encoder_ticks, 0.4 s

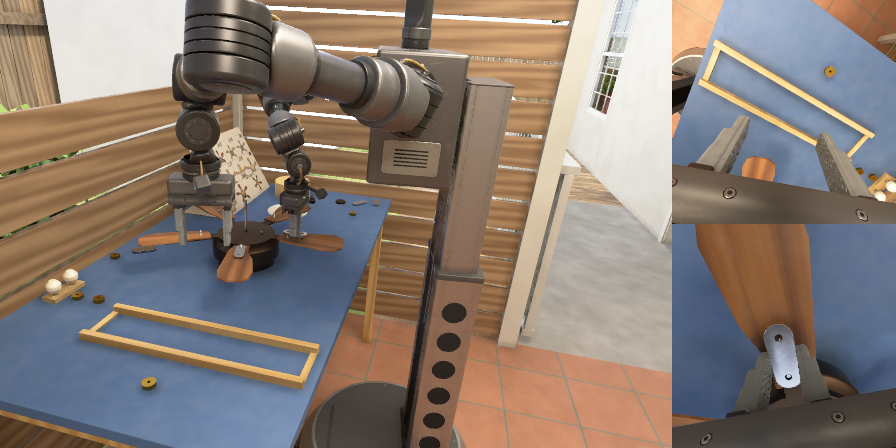R joints 81 12 -118 124 -69 -24 29, 332 -121 888, 0 0 -100, 15 99 0, 26. L joints 114 53 -119 126 -74 6 -101, 425 350 1066, 0 0 -100, 99 15 0, 70. Torso joints 840. Base. Camera 129 1105 1436, 6 -92 -39, -99 -9 6
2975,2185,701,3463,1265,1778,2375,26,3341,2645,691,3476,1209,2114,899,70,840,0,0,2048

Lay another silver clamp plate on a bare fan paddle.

2956,2188,695,3443,1273,1765,2353,15,3341,2645,691,3476,1209,2114,899,70,839,0,0,2048
